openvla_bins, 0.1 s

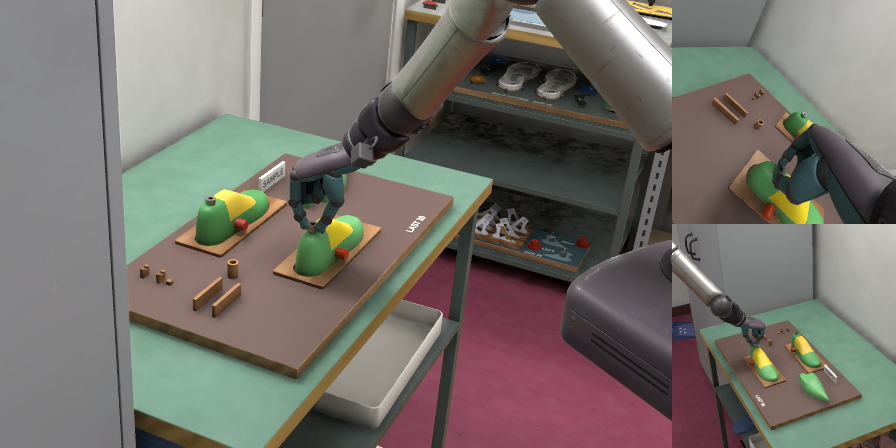R -35 -2 1449, -9 86 50, -95 -23 23, 3, tips 16 34 123, 16 58 125, 7 46 63, -10 43 56, -22 42 51. Camera 784, 6 -88 -47

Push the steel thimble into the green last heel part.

128 131 129 128 128 128 0 128 128 128 128 128 128 128 128 128 128 128 128 128 128 128
